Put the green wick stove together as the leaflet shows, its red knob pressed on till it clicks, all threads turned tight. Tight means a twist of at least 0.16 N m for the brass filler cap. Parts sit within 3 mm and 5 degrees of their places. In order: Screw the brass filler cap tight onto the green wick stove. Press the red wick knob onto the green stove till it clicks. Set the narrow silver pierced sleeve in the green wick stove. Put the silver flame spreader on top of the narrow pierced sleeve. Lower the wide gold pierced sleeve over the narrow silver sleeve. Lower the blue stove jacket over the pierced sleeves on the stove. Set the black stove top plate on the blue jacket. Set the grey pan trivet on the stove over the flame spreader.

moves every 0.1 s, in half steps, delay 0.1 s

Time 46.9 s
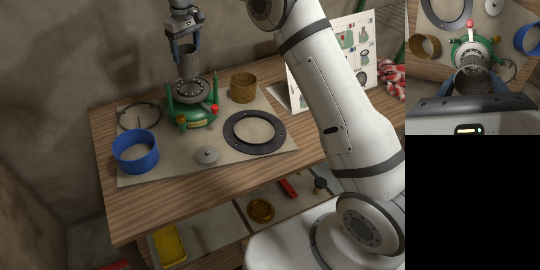C546 R481621447501600500425500433075e531545370

R498542499
R498520499
hold
hold
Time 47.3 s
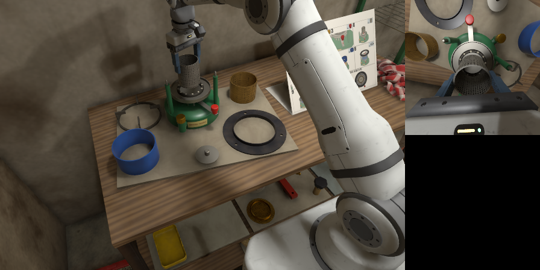C546 R481627447500600500425500433075e530546371

hold
hold
R500506500
R501514498500500503500
R501522498
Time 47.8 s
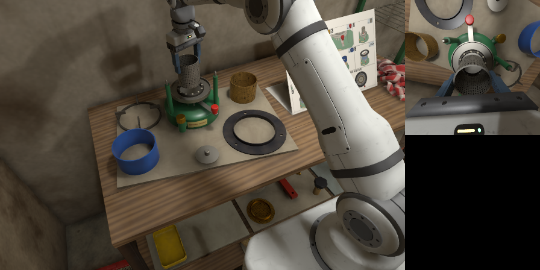C546 R481627447500600500425500433075e530546371

R500520500
R500520500
R500518500
R501516498
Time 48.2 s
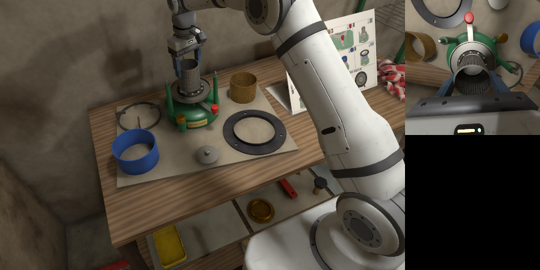C546 R481632447499600500425500433075e530547371

R500514500
hold
hold
hold
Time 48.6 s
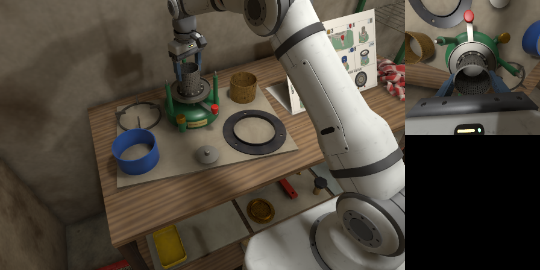C546 R481634447499600500425499433075e530548372

R500500500500500500511
hold
hold
hold
R501492498
